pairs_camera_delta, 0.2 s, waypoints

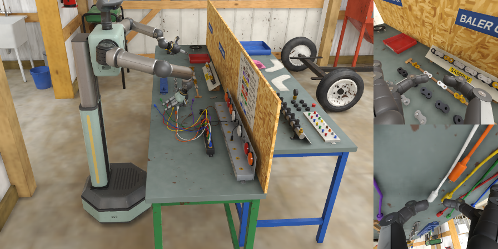R -65 -124 2320, -30 59 75, -88 14 -46, 26, tips 0 -22 129, 23 102 129, 0 21 131, -23 103 129. L -16 -580 2709, 70 15 70, 61 38 -69, 25, tips 0 23 129, 23 -102 129, 0 -20 131, -23 -103 129. Base. Camera 1057, 0 -87 -49

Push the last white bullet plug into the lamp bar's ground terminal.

R: position x=+0 y=+14 z=+8 rotation rx=+0.0 ry=+0.1 rz=-0.1 thumb thumb_x=+0 thumb_y=+0 thumb_z=+0 index index_x=+0 index_y=+0 index_z=+0 middle middle_x=+0 middle_y=+0 middle_z=+0 ring ring_x=+0 ring_y=+0 ring_z=+0 | L: position x=+0 y=+0 z=+0 grip=+1 thumb thumb_x=+0 thumb_y=+0 thumb_z=+0 index index_x=+0 index_y=+0 index_z=+0 middle middle_x=+0 middle_y=+0 middle_z=+0 ring ring_x=+0 ring_y=+0 ring_z=+0
